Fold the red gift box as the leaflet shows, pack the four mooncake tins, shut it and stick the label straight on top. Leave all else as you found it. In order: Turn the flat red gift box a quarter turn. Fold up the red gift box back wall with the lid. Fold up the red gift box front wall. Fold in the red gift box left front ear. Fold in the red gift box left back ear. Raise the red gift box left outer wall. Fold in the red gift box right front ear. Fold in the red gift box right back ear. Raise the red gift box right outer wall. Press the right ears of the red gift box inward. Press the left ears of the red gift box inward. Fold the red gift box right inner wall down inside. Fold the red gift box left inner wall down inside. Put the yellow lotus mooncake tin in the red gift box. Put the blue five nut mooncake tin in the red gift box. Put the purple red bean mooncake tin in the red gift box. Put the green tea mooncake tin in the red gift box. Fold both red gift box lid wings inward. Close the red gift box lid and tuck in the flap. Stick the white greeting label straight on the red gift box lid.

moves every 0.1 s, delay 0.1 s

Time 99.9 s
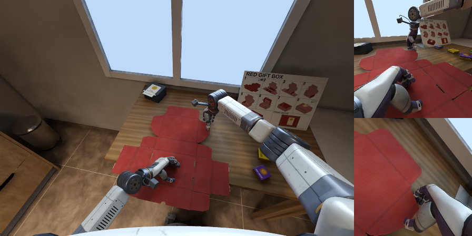C550 R545674379500591458500542591052t515514625i521581625m504580625r488581622l473582609e582602305 L500676312562578494470516406050t516486624i521421626m504420625r490421621l473418609e419636224 E500550

Lt499501500r496496502
Lr496496502
Lr495496502
Lr495495502
Ri500499501 Lr494495502
R499494497500501500500 Lt499502500
R497482489500502500500i500499501 Lr494495502
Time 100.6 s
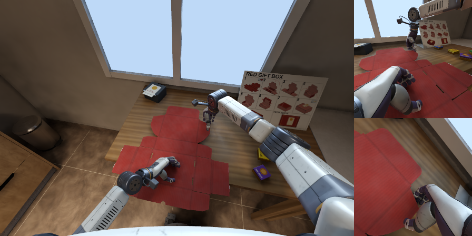C550 R545673379500591458500542591052t515514625i521580626m504580625r488581622l473582609e582602305 L500676312562578494470517406051t515486624i521421626m504420625r489421621l473418609e419636223 E500550

R496471484 Lt500501500r494494502
R496463484
R495460485i501494500 Lt500499500r494493502
R495459484 Lr494493502
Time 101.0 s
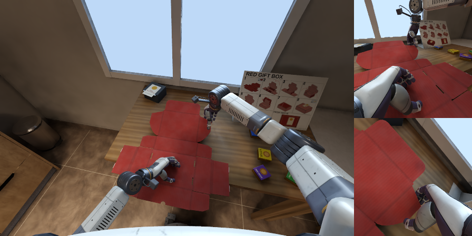C550 R543662374500591459502541591053t515514625i521583626m504580625r488581622l473582609e588601303 L500676312562578494470517406051t515487624i521421626m504420625r488421621l473418609e419636223 E500550

R496462482500497502500i501494499
R497467480502492505500e526492490 Lr493493503
R499471480504488508500
R500474480505485510500 Lr493492503
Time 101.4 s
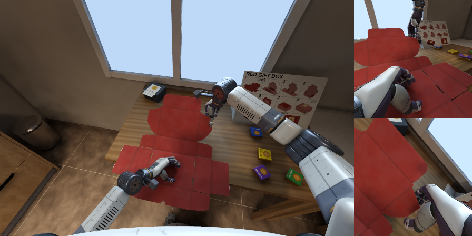C550 R542648367499592461495539592050t515514625i521578625m504580625r488581622l473582609e597599301 L500676312562578495470517406051t515486624i521421626m504420625r487421621l473418609e419636223 E500550

R501477480504484511500
R501480480504483512500
R501482479503483512500 Lr494491501
R501485479503483512500i500499501
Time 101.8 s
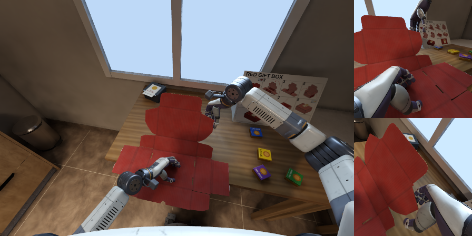C550 R543639358493594466470531590050t515514625i521578625m504580625r488581622l473582609e608597294 L500676312562578495470517406051t515486624i521421626m504420625r487421622l473418609e419636223 E500550

R500488478502482511500
R498492477502482511500i500499500 Lr494491501
R495497476502481509500
R494502476502481508500
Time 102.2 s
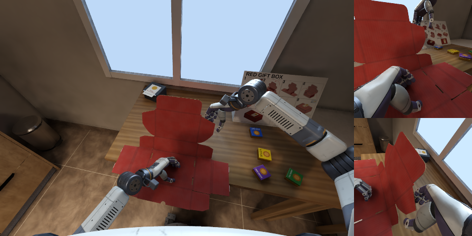C550 R542634349487594467446521581051t515514625i521579626m504580625r488581622l473582609e615597286 L500676312562578495470517406051t515486624i521421626m504420625r487420621l473418609e419636223 E500550

R492506477503480506500 Lr494491502
R490512478505481505500
R488517479507480503500
R487519481508481502500i500500501 Lr495490502
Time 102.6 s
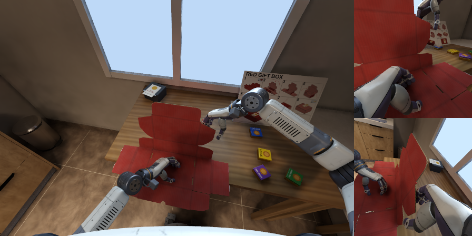C550 R538637339489595471423511563051t515514625i521579625m504580625r488581622l473582609e619599280 L500676312562578495470517406051t515486624i521421626m504420625r487420621l473418609e419636223 E500550

R488520483508481502500
R488520486509482502500i500501500
R488523487510483501500
R487526486512486499500
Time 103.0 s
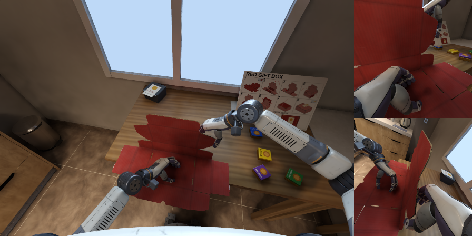C550 R534644333493598481410502544052t515513625i521579625m504580625r488581622l473582609e618602277 L500676312562578495470517406051t515486624i521421626m504420625r488420621l473418609e419636223 E500550

R485530483513490497500
R483532480513495496500
R484531475511498496500t500503500r500496500l500497500
R488528470507500497500r500499500l499500500
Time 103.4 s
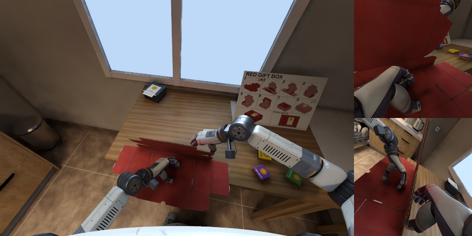C550 R529654326498600496407500536052t515513625i521579625m504580625r488581622l473582609e618606273 L500676312562578495470517406051t515486624i521421626m504420625r488420621l473418609e419636223 E500550

R495516478l500501500
R504500499498500500500i501501500r500502500
R510487517495500501500
R513480527493500502500 Lr494491502
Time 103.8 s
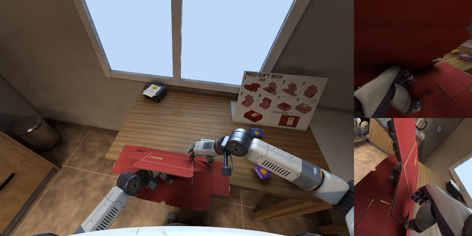C550 R529657322499600498407500536052t515513625i521581625m504580625r488580622l473583609e619607269 L500676312562578495470517406051t515486624i521421626m504420625r488419622l473418609e419636223 E500550

R516479528492503502500i501499500
R519479525488507503500
R522481523486511502500
R523482521486514502500i500498500 Lr493491501
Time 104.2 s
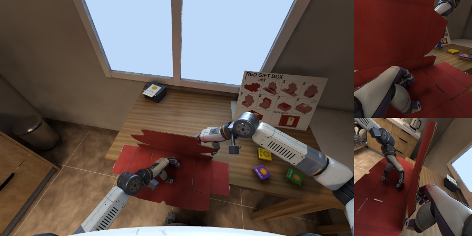C550 R534650329496599487409502541052t515513625i522581625m504580625r488580622l473583609e620604273 L500676312562578495470517406051t515486624i521421626m504420625r488419622l473418609e419636223 E500550

R522487520487515501500
R520491518488516501500
R518495517489517501500
R517496516490517500500
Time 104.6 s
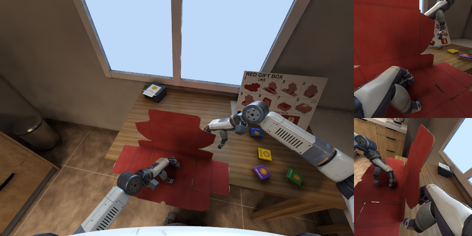C550 R542644335490595472419508558051t515513625i522579625m504580625r488580622l473583609e621600275 L500676312562578494470517406051t515486624i521421626m504420625r487419621l473418609e419636223 E500550

R519498514492516499500
R523499512495515496500
R530501509499513494500i499500500e513486492 Lr494491502
R536502506502511491500
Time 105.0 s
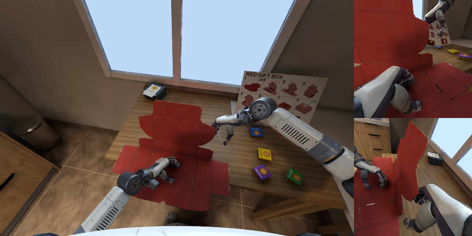C550 R550643339485593466433516573051t515513625i522579625m504580625r488580622l473583609e623598275 L500676312562578494470517406051t515486624i521421626m504420625r487419621l473418609e419636223 E500550

R531503503502507492500
R517503502501504495500
hold
R500501503500500499500
